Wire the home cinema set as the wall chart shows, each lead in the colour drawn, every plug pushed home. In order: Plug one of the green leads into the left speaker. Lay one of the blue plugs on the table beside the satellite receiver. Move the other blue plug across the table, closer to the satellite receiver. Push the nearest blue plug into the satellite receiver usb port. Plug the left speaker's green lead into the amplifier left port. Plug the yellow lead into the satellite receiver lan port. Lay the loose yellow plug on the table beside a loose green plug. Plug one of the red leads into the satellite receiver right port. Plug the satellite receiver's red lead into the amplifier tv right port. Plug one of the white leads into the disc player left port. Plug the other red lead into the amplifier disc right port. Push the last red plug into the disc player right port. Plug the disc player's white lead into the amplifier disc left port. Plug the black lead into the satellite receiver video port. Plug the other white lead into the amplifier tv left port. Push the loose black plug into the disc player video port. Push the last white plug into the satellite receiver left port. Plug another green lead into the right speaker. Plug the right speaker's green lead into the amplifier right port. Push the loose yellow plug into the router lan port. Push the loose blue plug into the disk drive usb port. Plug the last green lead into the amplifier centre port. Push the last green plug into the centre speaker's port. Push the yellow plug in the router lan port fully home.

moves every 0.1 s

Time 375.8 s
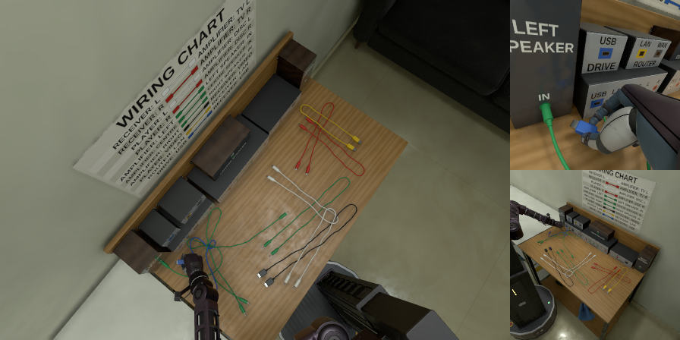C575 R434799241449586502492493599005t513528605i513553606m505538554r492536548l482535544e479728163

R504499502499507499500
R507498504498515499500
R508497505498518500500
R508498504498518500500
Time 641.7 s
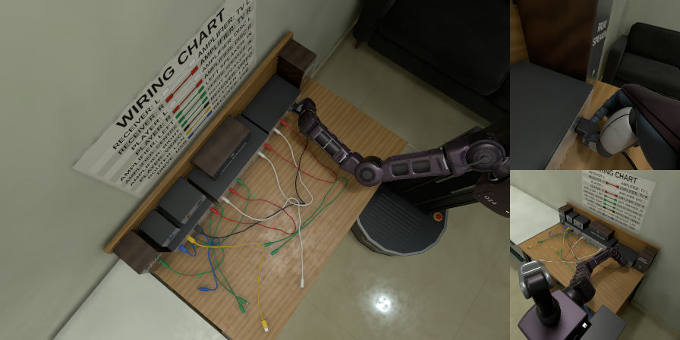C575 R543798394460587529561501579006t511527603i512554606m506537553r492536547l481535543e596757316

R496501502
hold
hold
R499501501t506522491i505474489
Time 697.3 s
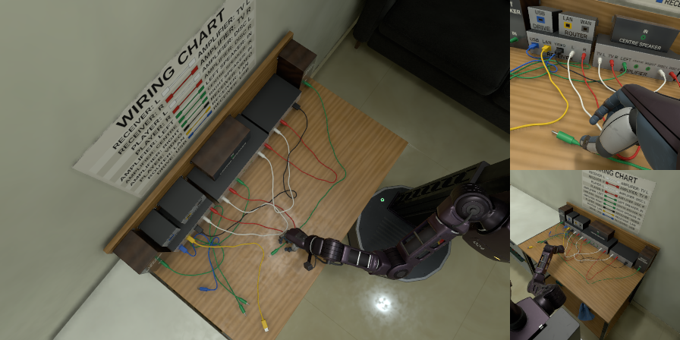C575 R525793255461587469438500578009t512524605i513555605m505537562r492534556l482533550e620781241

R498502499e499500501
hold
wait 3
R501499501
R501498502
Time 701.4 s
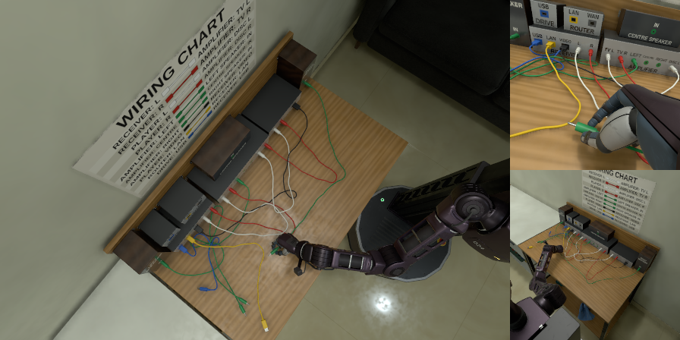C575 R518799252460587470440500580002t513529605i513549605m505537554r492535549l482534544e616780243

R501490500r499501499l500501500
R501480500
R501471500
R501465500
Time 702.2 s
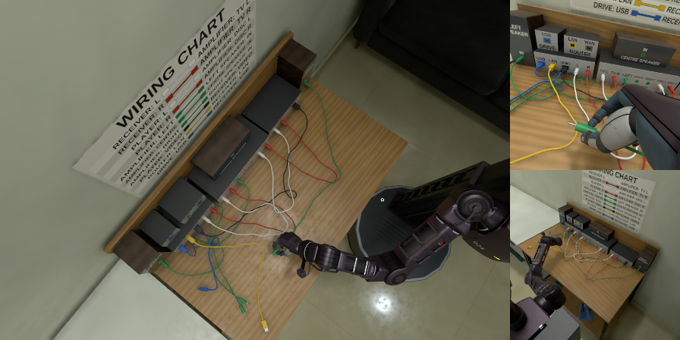C575 R518778252460587470440500580002t513529605i513549605m505537554r491535548l482535544e612770237

hold
hold
R502499500
hold
B502500498
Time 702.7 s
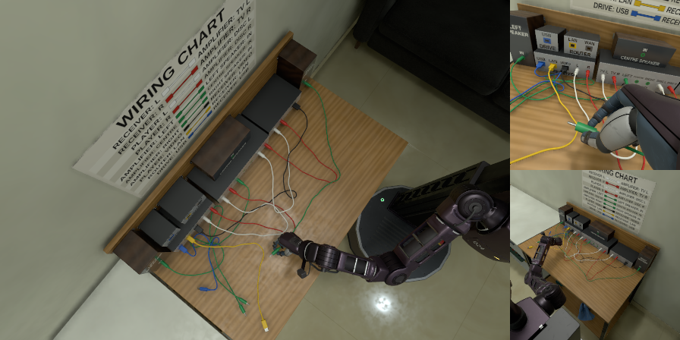C575 R519779252460587470440500580002t513529605i513549605m505537554r491535548l482535544e612770237

B509502492
Rt502508498 B520504484
B530506475
R499501497 B539507467
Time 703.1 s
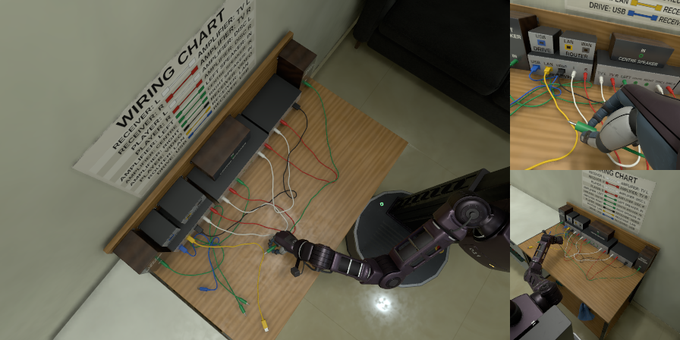C575 R513778254458587473445500583002t514529605i513549605m505537554r491535548l482535544e607770234

B547508460
B554509455
B559510451
B563510447
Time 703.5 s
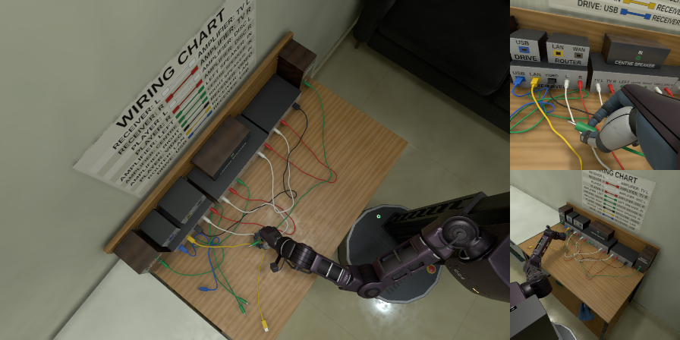C575 R500778259455587479457500590002t514529605i513549605m505537554r491535548l482535544e591770227

B565510445
B566511445
B565511446
B561510449
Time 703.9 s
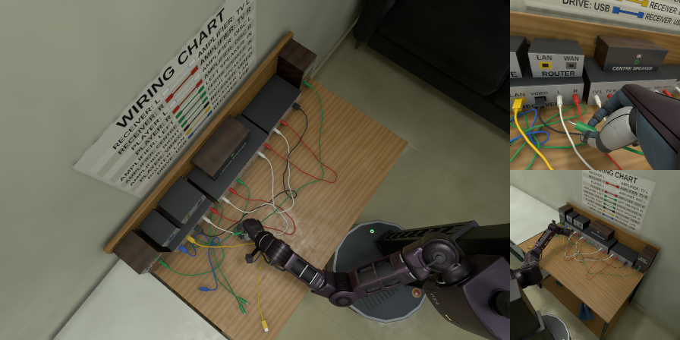C575 R485779267452587487473500596002t514529605i513549605m505537554r491535548l482535544e570770221

B557509453
B550508458
B542507464
B534506471
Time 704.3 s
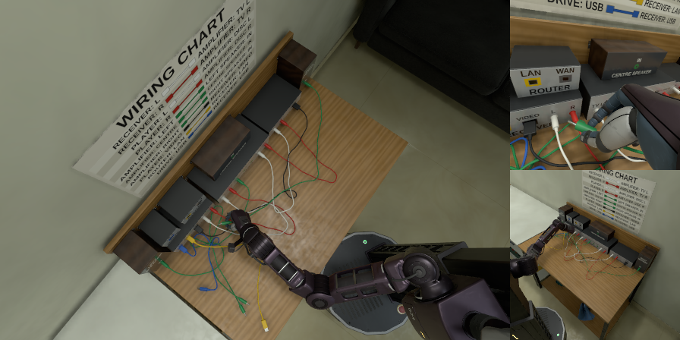C575 R475779276451587493485500599002t514529605i513549605m505537554r491535548l482535544e552770219

B525505479
B514503488
hold
hold
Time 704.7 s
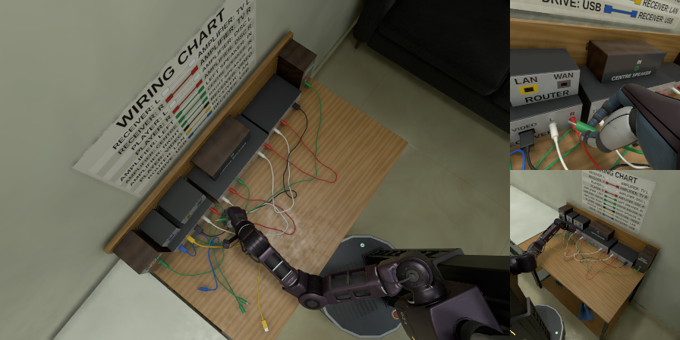C575 R473779278450587494488500599002t514529605i513549605m505537554r491535548l482535544e547770219

hold
hold
R506502506500502500500
R514504514500505500500
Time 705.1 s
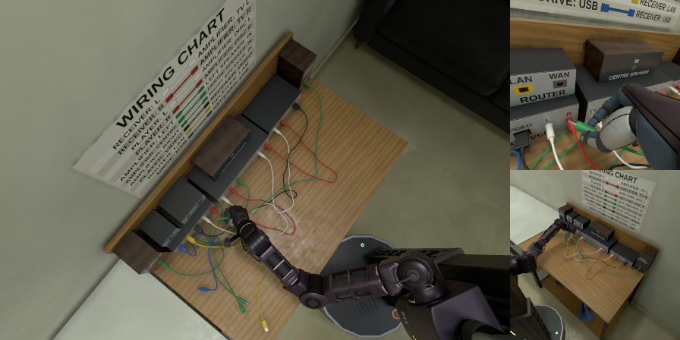C575 R475779280450587495490500599002t514529605i513549605m505537554r491535548l482535544e547770219

R522506523500509500500
R526507529500513500500e502504503
R529507533500516500500e499499500
R531506533500517500500t500508497i501492497e499500504
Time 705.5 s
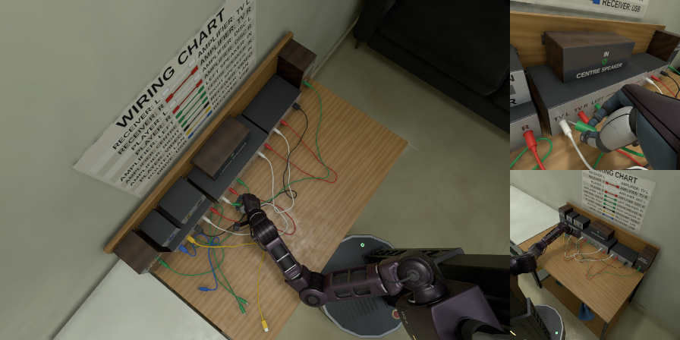C575 R486783293450587505510500600002t514529605i513549605m505537554r491535548l482535544e548772220

R531504532500518500500t501510497i502491497m500500499l500500499
R530502533501519500500t500508497i501492497r500501499
R529504533501519500500i501493498e494494508
R528507532500519500500e494493508
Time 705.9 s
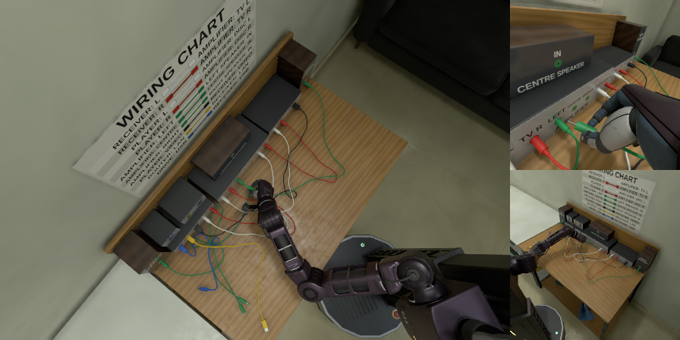C575 R499785308453586518536500593002t514529604i513549605m505537553r491536547l482535543e547772224

R529513532500519499500
R527518533500518499500t501507498
R519522533500516500500
R509524532500513500500
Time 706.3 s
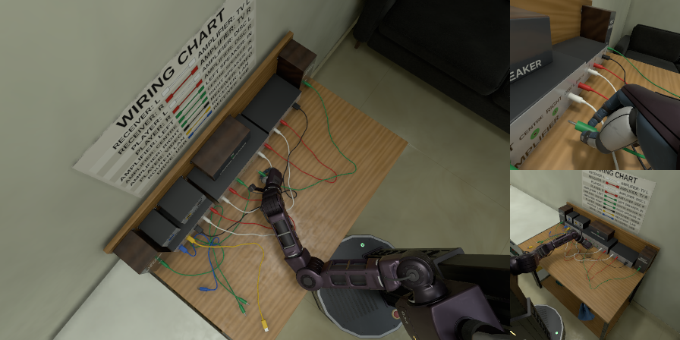C575 R508793323460587529559500581001t515529604i513549605m505537553r491536547l482535543e547773232

R497519524500508500500t500508498i501492497
R490512515t500510497i501490496
R492506507t501511496i502489496
Rt501513496i502488496
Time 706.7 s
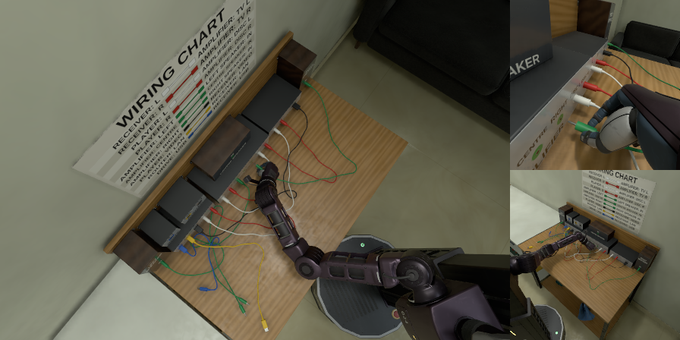C575 R505799329461587531563500578001t514529604i513549605m505537553r491536547l482535543e546773241

Rt500508498i501493498m500501499
Rt500507498
Rm500500501
hold
Rr500499500l501500501
hold
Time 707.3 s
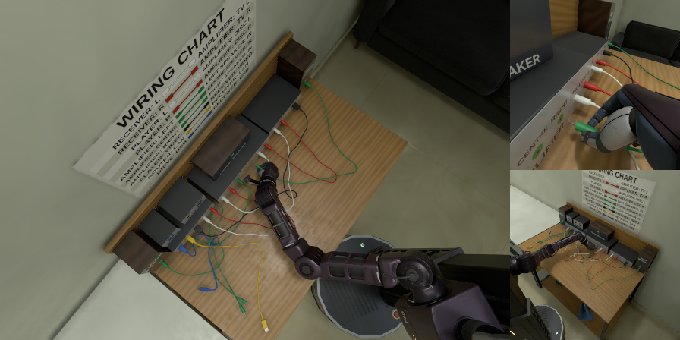C575 R505799329461587531562500578002t514529605i513549605m505537554r491536548l482535543e546773241

R500499499
hold
hold
hold
R499499502500498499500t501508497
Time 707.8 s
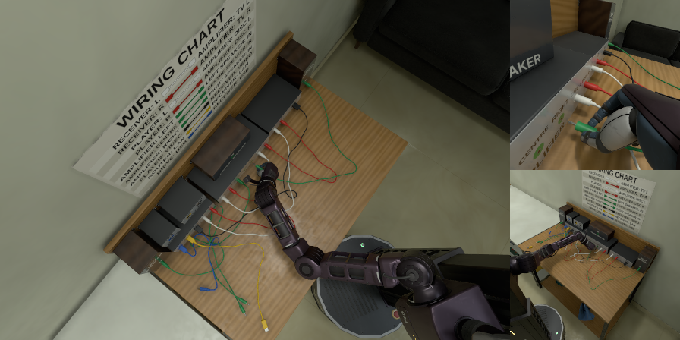C575 R505799329461587531562500578002t514529605i513549605m505537554r491535548l482535544e546773241

R497499504499497499500i502491497m500500499r500501500
R496499504l500500499
R497499503500499500500i501491497r500501499
R497499501501501500500
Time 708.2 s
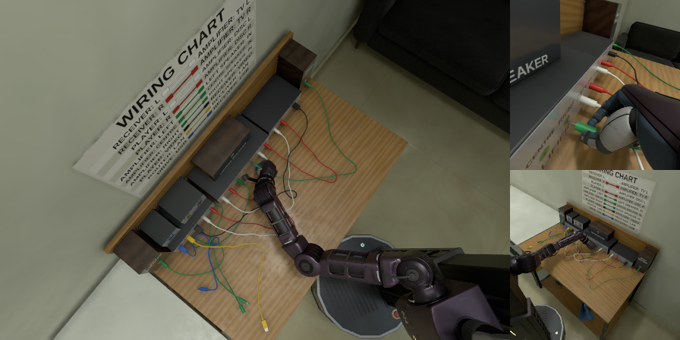C575 R503799331461588529560500580002t514529604i514549605m505537553r491536548l482535543e546772244

R497499501500502500500
R497499502500503500500
R497499502500504500500
Rt501509498
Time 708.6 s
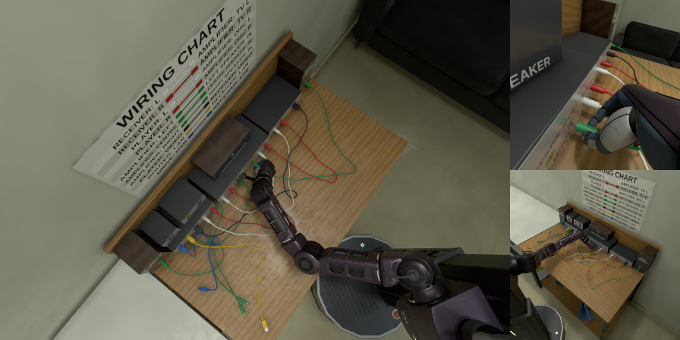C575 R502799331463588531564500577002t513529604i513549605m505537553r491536547l482535543e545770246

Rt502511497i502489496
Rt502513496i502487495
Rt503515495i503485494
Rt503518493i503482492
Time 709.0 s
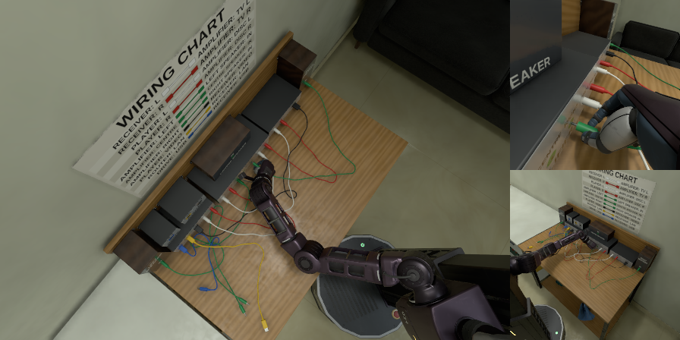C575 R502799331463588531564500577001t513529604i513549605m505537553r491536547l482535543e545770246

R497500501t504520492i504480491
R496500501i501479490
R497500500
Rt505515494i502484493
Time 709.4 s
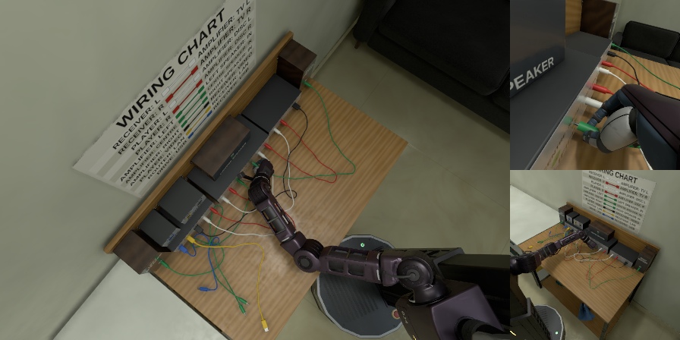C575 R501799332463588531564500577000t512531604i514548605m505537553r491536547l482535543e545769247

Rt506514495i502486494
Rt506516494i501483493
Rt505518493i499480491
Rt505516494i502483493
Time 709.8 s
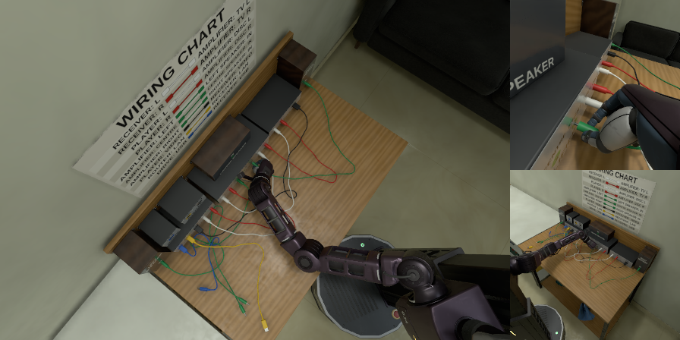C575 R501799332463588531564500577000t513530604i514549605m505537553r491536547l482535543e545769247

Rt506521491i504478490
R498500500t506525488i504474486
R497500500t506526487i504473485
R497500500i506474486
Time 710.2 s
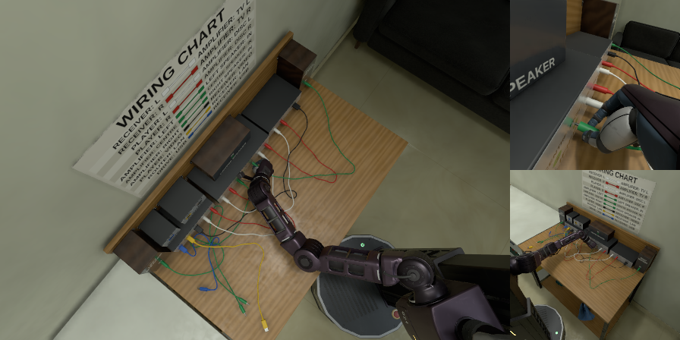C575 R500799332463588531564500577000t513531604i513549605m505537553r491536547l482535543e545769247

R498500501t507526488
hold
hold
R497500501t508528486i506471484
R495500501t509529485i507470483
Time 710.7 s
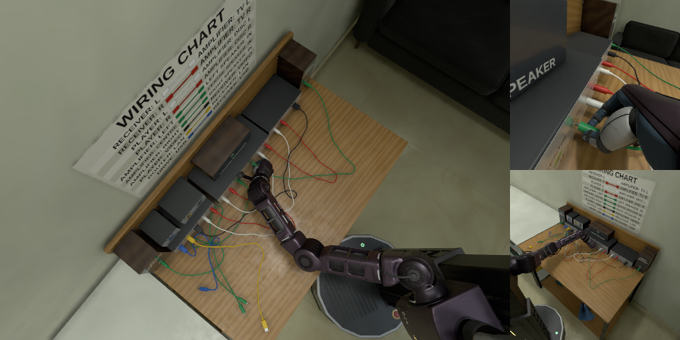C575 R500799332463588531564500577000t512531604i513549605m505537553r491536547l482535543e545769248

hold
R496501501
hold
hold
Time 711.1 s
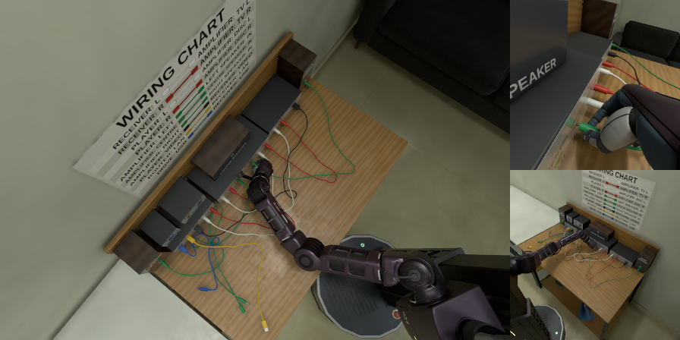C575 R500798332463588531564500577000t512531604i513549605m505537553r491536547l482535543e545769248

R495501502
R494501503
hold
hold
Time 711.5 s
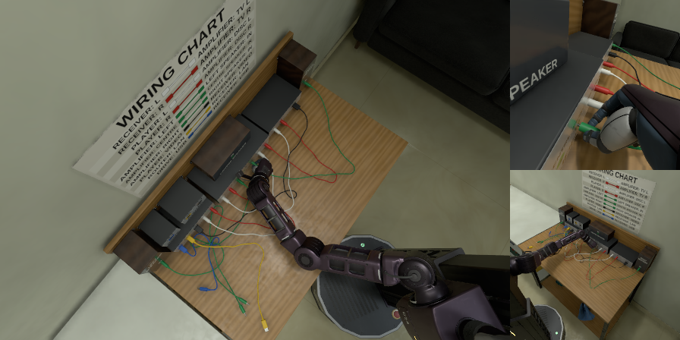C575 R500798333463588531564500576000t512531604i513549605m505537553r491536547l482535543e545768249

R495501501
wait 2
R494501502t511529485i507470483
R492501502
Rt505529485
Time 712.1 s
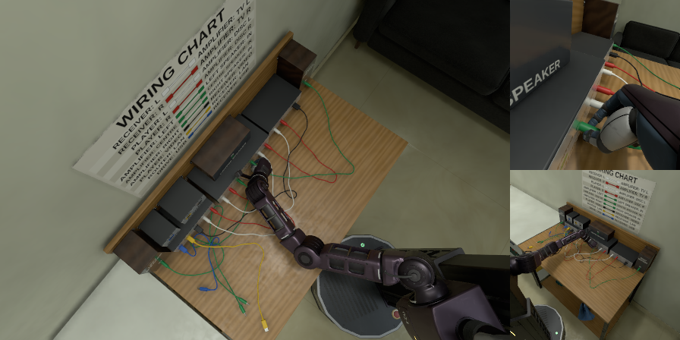C575 R499798333464588531565500576000t512531604i513549605m505537553r491536547l482535543e544768250

R495501501
hold
hold
hold
R499501499t504515494i503483493
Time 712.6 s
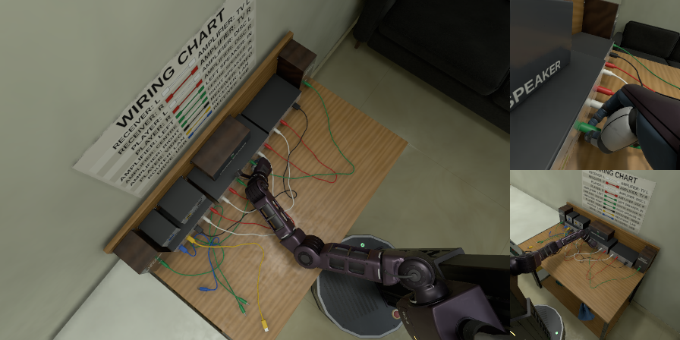C575 R499798333463588531565500576000t510532603i513550606m505537553r491536547l482535543e544767250

R502501499501498501500t500499500i500499500
R502501499t500498500i500502500
R502500498500498500500t499496500i499504500
R504498497500498500500t500493500i499506499m500500502r500500501l500500501
